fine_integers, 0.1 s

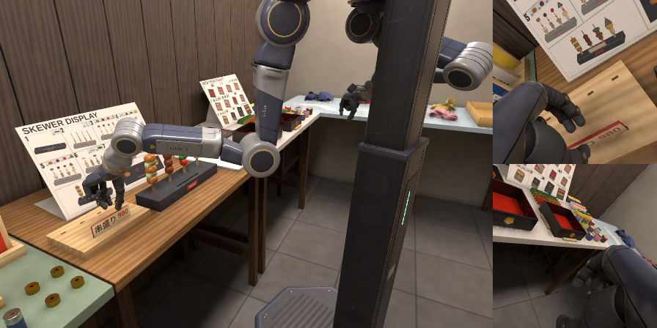R 213 -414 192, 27 -13 -95, 84 -46 30, 23, tips 15 20 124, 15 73 126, 7 44 74, -10 41 66, -21 39 60. L 399 504 89, 0 0 -100, -93 -36 0, 22, tips 15 -28 124, 24 -65 125, 6 -65 125, -10 -40 66, -21 -39 60. Base. Camera -342 754 497, 64 -66 -39, -72 -69 -1
21298,-41362,19220,24705,14734,2436,2309,1532,2044,12444,1489,7340,12556,653,4365,7409,-968,4051,6605,-2099,3876,5956,39911,50409,8914,-25907,17745,-73,2171,1478,-2850,12387,2371,-6512,12512,639,-6530,12545,-970,-4034,6616,-2142,-3873,5995,0,0,0

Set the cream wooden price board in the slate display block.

19172,-44045,20034,24542,14514,2479,2326,1542,2121,12447,1486,7352,12553,650,4375,7429,-971,4052,6607,-2158,3866,5960,39909,50409,8946,-25909,17747,-67,2173,1458,-2833,12388,2371,-6501,12494,637,-6530,12549,-971,-4035,6626,-2121,-3875,6003,5,-3,-1
